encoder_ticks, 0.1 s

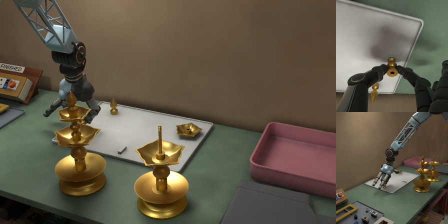R joints -40 47 -1 95 8 24 -92, 657 508 55, 16 19 -97, -57 82 7, 18, tips 0 -22 176, 30 125 157, 0 19 178, -30 123 159. Torso joints 486. Base. Camera 47 -746 780, 55 69 -46, 78 -63 -2
1592,2580,2038,3126,2140,2323,1004,18,0,-22,176,30,125,157,0,19,178,-30,123,159,486,0,0,2048

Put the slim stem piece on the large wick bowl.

1592,2580,2038,3126,2139,2323,1004,1,0,-12,173,30,119,162,0,8,174,-30,122,160,486,0,0,2048
